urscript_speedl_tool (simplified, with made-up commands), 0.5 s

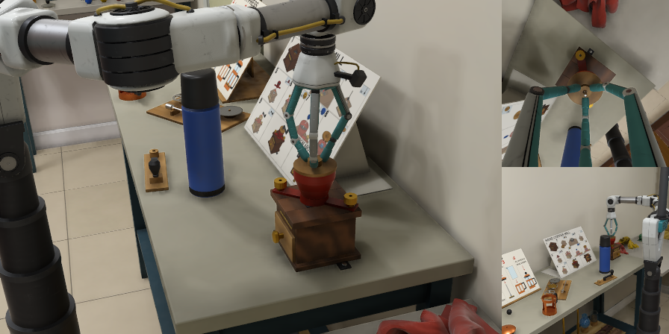R 95 539 1074, -2 100 0, -93 -2 -37, 20, tips 0 -17 198, 14 8 198, -14 8 198. Base. Camera 733, -2 46 89, 100 4 0

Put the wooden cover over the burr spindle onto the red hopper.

speedl(in_tool([0.001, 0.000, -0.015, 0.00, 0.00, 0.00]), a=5)
rq_move(220)
set_thumb([0.000, -0.031, 0.008])
set_index([0.037, 0.023, 0.014])
set_middle([-0.037, 0.025, 0.014])
set_base([0.000, 0.000, 0.000])
